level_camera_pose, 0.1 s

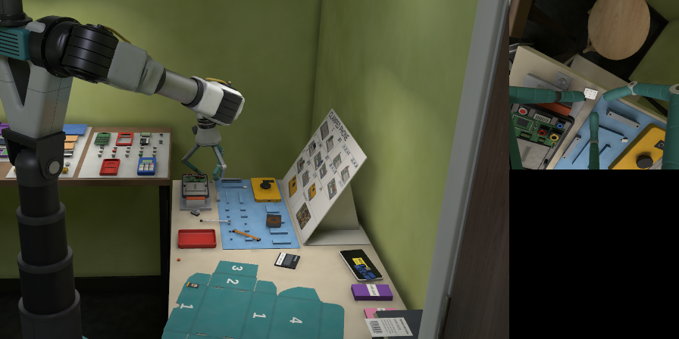R -104 881 1922, 10 100 -1, 99 -10 10, 33, tips 0 -23 167, 20 11 167, -20 12 167. Base. Camera 1677, 2 39 92, 100 -4 0
R474720731510600499599490510033t500500500i500500500m500500500 B500500500

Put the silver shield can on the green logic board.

R472721731501600500598499520033i499500500
